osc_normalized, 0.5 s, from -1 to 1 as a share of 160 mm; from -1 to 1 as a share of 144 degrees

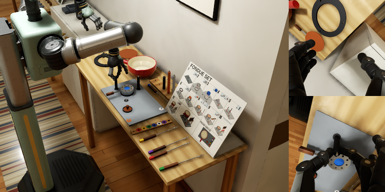R 423 -66 101, 1 0 -100, 88 47 0, 10, tips 0 -15 144, 23 78 145, 0 13 146, -23 78 145. L 492 422 203, 23 -24 -94, -53 78 -33, 88, tips 0 54 145, 23 -52 147, 0 -52 147, -23 -52 147. Base. Camera -223 -1559 1135, 39 71 -59, 87 -49 -1

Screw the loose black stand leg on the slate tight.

[0.000, 0.006, 0.006, -0.001, 0.000, 0.203, 0.79, 0.000, -0.085, 0.033, 0.000, 0.000, 0.000, 0.000, 0.110, 0.044, 0.000, 0.000, 0.000, 0.000, 0.000, 0.000, 0.000, 0.000, 0.000, -0.41, 0.000, 0.000, 0.000, 0.000, 0.000, 0.000, 0.000, 0.000, 0.000, 0.000, 0.000, 0.000, 0.000, 0.000, 0.000]
